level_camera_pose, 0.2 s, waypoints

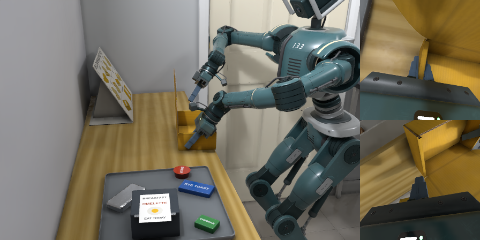R 42 513 1506, -53 76 -37, 9 -39 -92, 0. L 23 598 1239, -61 79 -2, -4 0 100, 9. Base. Camera 1425, -1 38 93, 100 1 0
R511628626447576463509461408000 L506650560439579498496500600009 B500500500

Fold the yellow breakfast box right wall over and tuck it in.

R505626626452565441503434425000 L499650552438579502504500600004
